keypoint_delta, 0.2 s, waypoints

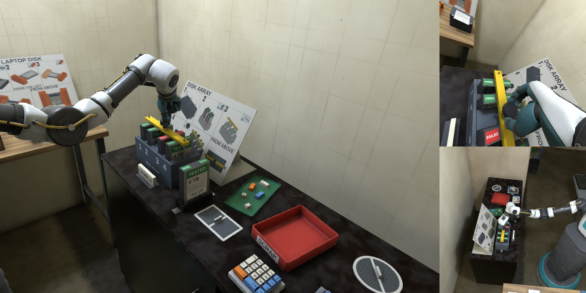R -171 439 960, 1 100 0, -6 0 100, 29, tips 13 26 124, 24 71 126, 6 69 125, -10 40 62, -21 39 56. Base. Camera 638, 3 48 87, 100 -6 0

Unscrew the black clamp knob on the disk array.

R498499499501500492494500508t502496500i500503500m500504500r500500502l501501500 B500500500
